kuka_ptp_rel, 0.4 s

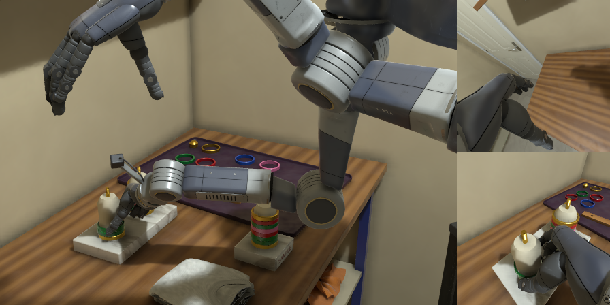R joints 45 12 -22 80 -36 -58 109, 486 -511 67, 59 -18 -79, -29 -96 0, 44, tips 16 5 125, 14 85 126, 6 44 66, -10 42 59, -22 41 53. L joints -65 95 44 75 -77 -98 -5, 513 -39 508, 0 0 -100, -100 0 0, 96, tips 15 12 123, 21 -106 124, 4 -106 125, -13 -107 122, -28 -104 102. Torso joints 709. Base. Camera 571 643 721, -27 -88 -40, -95 30 -1

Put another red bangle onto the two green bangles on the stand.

R: PTP_REL {A1 0.72, A2 -1.97, A3 0.36, A4 3.81, A5 0.42, A6 -1.00, A7 -2.24}
R: GRIP(44.6)
R: SET_thumb({thumb_x -1.1, thumb_y 1.9, thumb_z 0.2})
R: SET_index({index_x 0.9, index_y -0.5, index_z 0.1})
R: SET_middle({middle_x 0.0, middle_y 0.0, middle_z 6.5})
R: SET_ring({ring_x 0.0, ring_y 0.0, ring_z 2.3})
R: SET_little({little_x 0.8, little_y -1.6, little_z 4.9})
L: PTP_REL {A1 -0.03, A2 0.00, A3 -0.03, A4 0.08, A5 -0.01, A6 -0.03, A7 -0.04}
